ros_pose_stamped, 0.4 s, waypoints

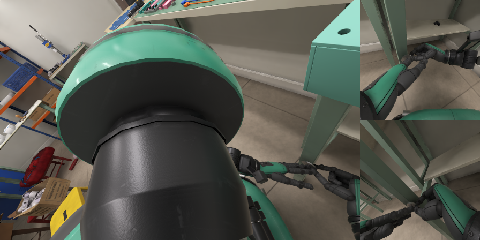R 402 171 344, -39 88 -29, 92 40 -1, 0, tips 17 39 124, 20 52 125, 7 44 63, -10 41 57, -22 41 52. L 285 134 356, 2 -66 -75, -94 -27 21, 50, tips 69 -88 86, 35 -146 93, 7 -159 94, -23 -148 94, -49 -123 83. Base. Head 80 49. Camera 225 77 980, -28 65 -71, 84 -18 -50
right_pose: {position: {x: 0.4023, y: 0.1714, z: 0.3439}, orientation: {x: -0.441, y: -0.670, z: -0.324, w: 0.502}}
right_gripper: {position: 0.0000}
right_thumb: {thumb_x: 0.0167, thumb_y: 0.0392, thumb_z: 0.1240}
right_index: {index_x: 0.0200, index_y: 0.0523, index_z: 0.1250}
right_middle: {middle_x: 0.0067, middle_y: 0.0445, middle_z: 0.0634}
right_ring: {ring_x: -0.0099, ring_y: 0.0409, ring_z: 0.0571}
right_little: {little_x: -0.0216, little_y: 0.0411, little_z: 0.0516}
left_pose: {position: {x: 0.2851, y: 0.1344, z: 0.3559}, orientation: {x: 0.770, y: -0.533, z: 0.208, w: 0.283}}
left_gripper: {position: 0.0498}
left_thumb: {thumb_x: 0.0689, thumb_y: -0.0879, thumb_z: 0.0864}
left_index: {index_x: 0.0346, index_y: -0.1461, index_z: 0.0932}
left_middle: {middle_x: 0.0068, middle_y: -0.1594, middle_z: 0.0942}
left_ring: {ring_x: -0.0230, ring_y: -0.1479, ring_z: 0.0935}
left_little: {little_x: -0.0494, little_y: -0.1228, little_z: 0.0833}
base: {forward: 0.0000, left: 0.0000, turn_left: 0.000}
head: {pan: 1.389, tilt: 0.850}

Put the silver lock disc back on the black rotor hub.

right_pose: {position: {x: 0.4021, y: 0.1720, z: 0.3451}, orientation: {x: -0.439, y: -0.670, z: -0.325, w: 0.502}}
right_thumb: {thumb_x: 0.0170, thumb_y: 0.0582, thumb_z: 0.1159}
right_index: {index_x: 0.0195, index_y: 0.0355, index_z: 0.1169}
right_middle: {middle_x: 0.0067, middle_y: 0.0455, middle_z: 0.0624}
right_ring: {ring_x: -0.0104, ring_y: 0.0413, ring_z: 0.0568}
right_little: {little_x: -0.0214, little_y: 0.0417, little_z: 0.0509}
left_pose: {position: {x: 0.2761, y: 0.1348, z: 0.3588}, orientation: {x: 0.767, y: -0.538, z: 0.210, w: 0.280}}
left_gripper: {position: 0.0522}
left_thumb: {thumb_x: 0.0692, thumb_y: -0.0879, thumb_z: 0.0861}
left_index: {index_x: 0.0347, index_y: -0.1461, index_z: 0.0932}
left_middle: {middle_x: 0.0088, middle_y: -0.1660, middle_z: 0.0809}
left_ring: {ring_x: -0.0226, ring_y: -0.1478, ring_z: 0.0933}
left_little: {little_x: -0.0490, little_y: -0.1242, little_z: 0.0822}
base: {forward: -0.0001, left: 0.0000, turn_left: 0.000}
head: {pan: 1.387, tilt: 0.850}
